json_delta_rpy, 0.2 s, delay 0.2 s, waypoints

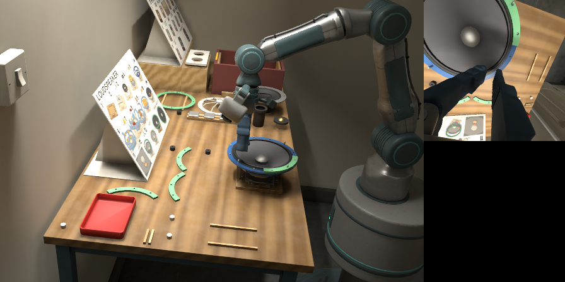R 429 325 140, -10 17 -98, -25 95 19, 17. Base. Camera 70 1373 762, 35 -80 -49, -90 -44 8

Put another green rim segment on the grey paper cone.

{"arm": {"position": {"x": 80.9, "y": 39.4, "z": 0.0}, "rotation": {"roll": 5.0, "pitch": -0.5, "yaw": -39.4}}, "base": {"forward": 0.1, "left": -0.8, "turn_left": 0.0}}
